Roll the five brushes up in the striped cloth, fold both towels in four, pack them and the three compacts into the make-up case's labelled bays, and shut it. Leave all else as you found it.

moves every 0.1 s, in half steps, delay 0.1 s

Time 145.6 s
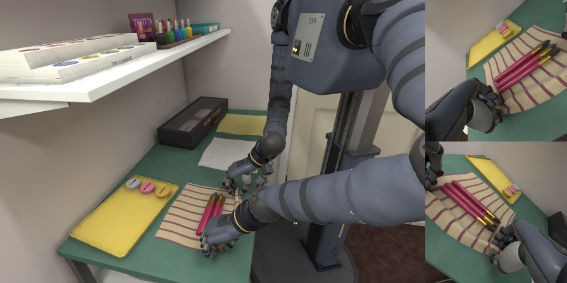C530 R513636398500600500401500517008t516539621i521561624m504564624r487562622l472564609e563589472 L498636348500600501596500473007t517460620i521441624m504433624r488436622l472434609e558534294

Rt499495502i500499500r500497500l500497500 Lt499504502i500501500r500504500l500504500
Rt499494502 Lt499506503l501503500
Ri500499500r500498500l500498500 Lt499506502i500499501r500503500l501503500
Rt500496501m500500501 Lt499505501i500499501
Ri500500501 Lt500504501m500501501r500502500l500502500
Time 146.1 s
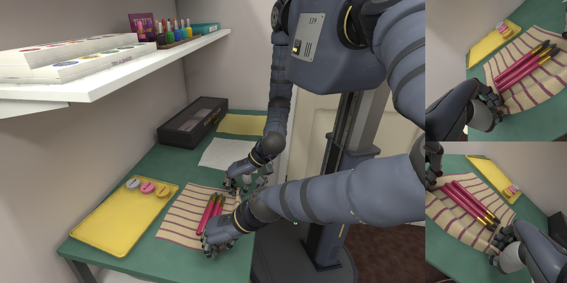C530 R513636398500600500401500517014t515533623i521562624m504563624r487559622l472561609e563589472 L498636348500600500596501473011t516464623i521442624m504434624r488440622l473438609e558534294

Lt500504501i500498501
R503504500t500494501i500507501m500506501r500510500l500510500
Ri500508500
Ri500508500m500507500r500507499
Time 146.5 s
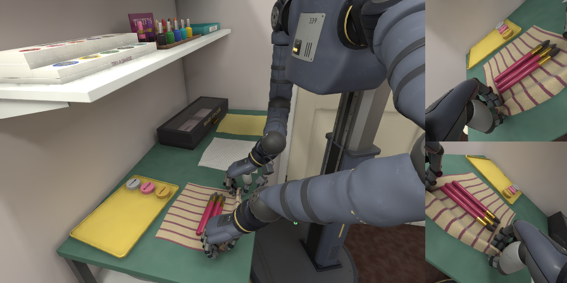C530 R514636398500600500401500517017t515530624i521562625m504563625r487560622l472561609e563589472 L498636348499600501596501473015t515468624i521441625m504435625r488442622l473440609e559534294

Ri500507500m500506500r500503500 Lt500502500
Rt500497500
Ri500504501m500503501
Rt500496501r500501500
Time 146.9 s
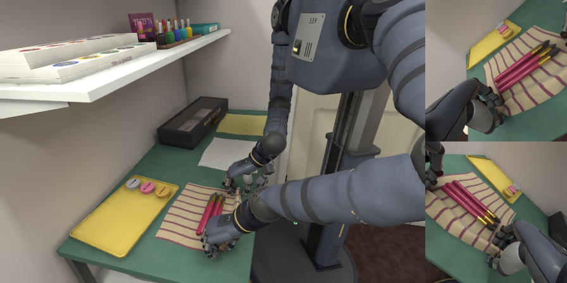C530 R514636398500600500401500517026t515528624i521569625m504570625r487568622l472570609e563589471 L498636348499600501596501473017t515469624i521441625m504435625r488442622l473440609e559534294

Ri500502501
Rt500501500r500497500l500497500
Rt500508499i500497500m500499500
Rt500505500i500496500m500495500r500495500l500495500 Lt500498500m500502500
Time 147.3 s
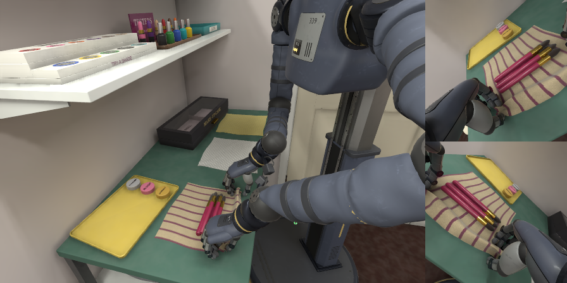C530 R514636398500600500401500517027t515527624i521569625m504570625r487566622l472568609e563589471 L498636348499600500596501473018t515470624i521441625m504434625r488442622l473440609e559534294

R499504501i500495500r500494500l501495500 Lt500492498i500503499m500503499
R499504501t500502500i500495500m500495500r500494500l501495500 L501506499t501485496i500507498m500505499
Rt500503500i500495500m500495500r500494500l500495500 Lt502483494i500509497m500506498
Rt500504500i500494500m500495500r500494500l500495500 Lt501488496
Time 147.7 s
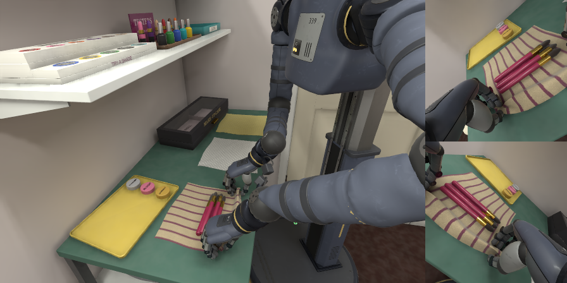C530 R513635398500600500401500517019t515531624i521566626m504565625r487560622l473563609e563589472 L498636348499600501596501473006t516461621i521444624m504436624r488442622l473440609e558534294

Ri500493499m500495500r500494500l500495500 L504506499t501491497m500504499r500501500l500501500
Rt500504500i500497499m500495500r500494499l500495500 Li499507498r500502500l500502500
Rt500504500m500495500r500494499l500495500 Lm500503500
R503506500t500504500m500495500r500494500l500495500 Lt502491497r500502500l500502500
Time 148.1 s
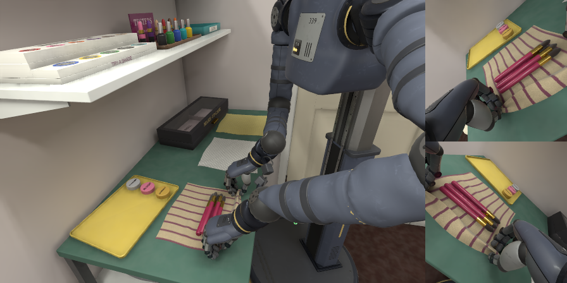C530 R513635398500600500401500517010t515536624i521563626m504559625r487553622l472557609e563589472 L498636348500600501596501473001t515458621i521444624m504440623r488444622l472442609e558534294

Rt500504500m500495500r500495500l500495500 Li500508498r500502500
Rt500505500m500499500l500495500 Li500509497m501503499l500502500
Rt500505500 Lt502490496
Rt500505500i500501500 Lt502489496r500501500
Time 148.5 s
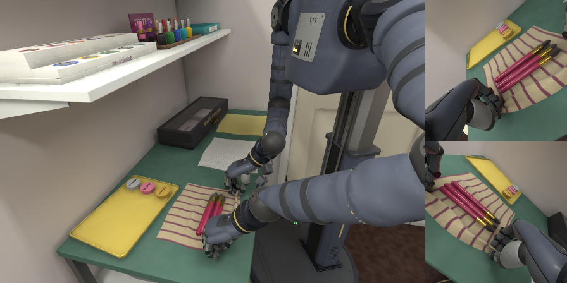C530 R513635398500600500401500517005t515540625i521562625m504557626r487547622l472550609e563589472 L498636348500600501596501473000t515458621i521445625m504442624r488446622l472444609e558534294

Rt500506500 L504506499l500501500
Lm500503499
Rt500505498i500498500m500497499r500507500l500507500 Li499510497r500501500
R501504501t501514495i500491498m500493498r500505500l500505500
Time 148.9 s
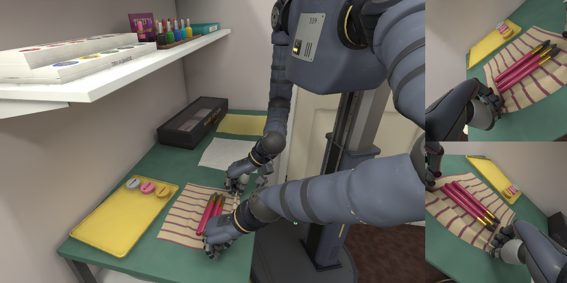C530 R514635398500600500401500517003t515543625i521564625m504558626r487548621l472550609e563589471 L498636348499600501596501473000t515458621i521444625m505442624r488447622l472445609e558534294

Rt502521491i500488497m501491497
Rt502520492i499489497 Lt502488495m500503499r500501500l500501500
R500504500i499490497 Li500510496
Rt501518492m500493497 L501506499m500503499
R497506500
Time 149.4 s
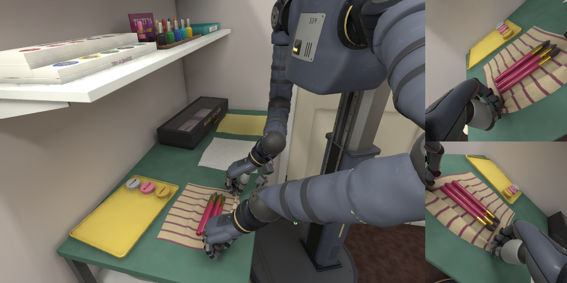C530 R514635398500600500401500517000t516548624i521561625m504556626r487552621l472554609e563589472 L498636348500600501596501473000t515459622i521445625m504443624r488448622l472446609e558534294

hold
R497504500 L501506501
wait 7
R497502503 L500504500
R497498503 L500500500
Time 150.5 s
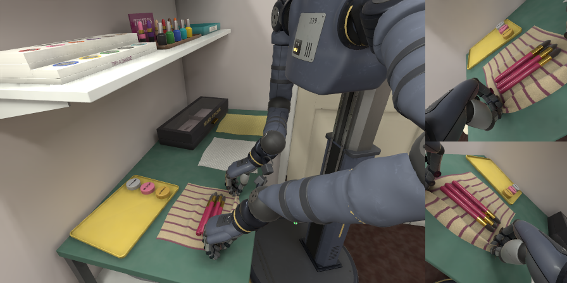C530 R513635398500600500401500517000t516548624i521561625m504555625r487552621l472554609e563589472 L498636348500600501596500473000t515459622i521445625m504443624r488448622l472446609e558534294

R496492501 L499494501
R497488500 L499490501m500503499
R497486500 L499486501
R499486501 L500484500
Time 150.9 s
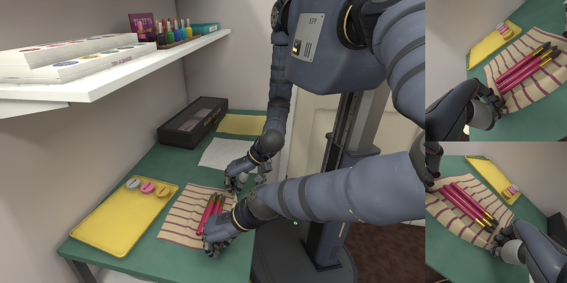C530 R513634398500600500401500517000t516548624i521561625m504555625r487552621l472554609e563589472 L497634348500600501596500473000t515459622i521445625m504444624r488448622l472446609e558533293

R499486501 L499486499
R500488500 L499490501
R500492500 L499492501
R500496500 L499494501
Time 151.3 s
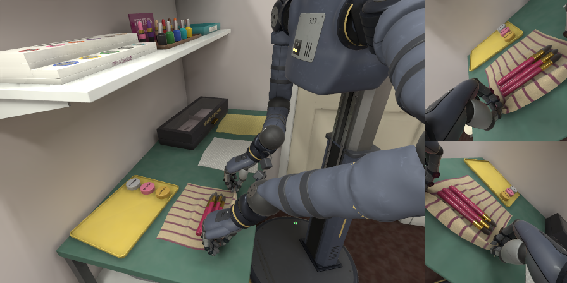C530 R512631399500600500401500517000t516548624i521561625m504555625r487552621l472554609e563589471 L497631348500600500596500473000t515459622i521445625m504444624r488448622l472446609e558531293

R500498500
hold
L500500500
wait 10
R496498501499500499500 L497498500499500499500
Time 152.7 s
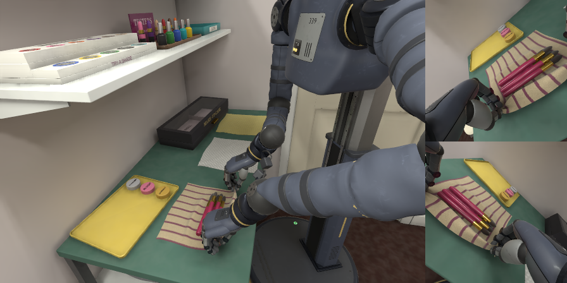C530 R512631399500600500401500517000t516548624i521561625m504555625r487552621l472554609e563589471 L497631348500600500596500473000t515459622i521445625m504444624r488448622l472446609e558531293

R492494503499500496500 L493494501497500494500
R487492504499500493500 L490492504497500492500
R487492504497500492500 L486492506497500492500
R487492504497500489500 L484494504497500489500
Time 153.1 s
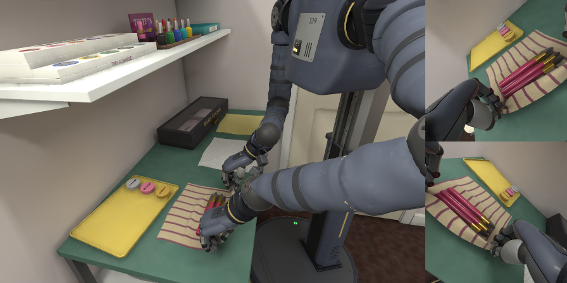C530 R511629399504600499402504517000t516548624i521561625m504555625r487552621l472554609e562589471 L496630348504600499596496473000t515459622i521445625m504444624r488448622l472446609e555529293

R484492504497500489500 L483492506497500489500
R483494506497500489500 L483492506496500487500
R483496506496500487500 L484494504496502487500
R483496506496500487500e477498503 L482496504496500487500
